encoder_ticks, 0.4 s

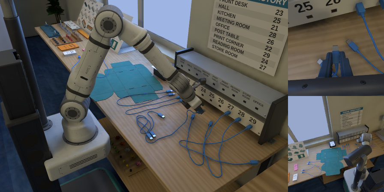R joints 30 21 119 -114 -14 97, 574 -247 67, 59 -10 -80, -17 -99 -1, 14. Torso joints 353. Base. Camera -147 -878 745, 45 71 -55, 84 -54 0
2395,2282,3403,755,1892,3157,14,353,0,0,2048

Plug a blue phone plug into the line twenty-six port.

2403,2369,3256,635,1793,3193,0,353,0,0,2048
